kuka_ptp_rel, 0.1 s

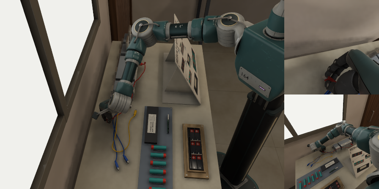R joints 68 54 -98 90 -132 90 -45, 509 -364 37, -1 0 -100, 3 -100 0, 4, tips 15 37 124, 23 56 126, 5 55 125, -10 41 58, -21 40 53. Torso joints 741. Base. Camera 825 388 1012, -39 -58 -71, -83 55 1

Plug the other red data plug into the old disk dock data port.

PTP_REL {A1 0.10, A2 0.10, A3 0.07, A4 0.15, A5 0.04, A6 0.14, A7 -0.07}
GRIP(0.0)
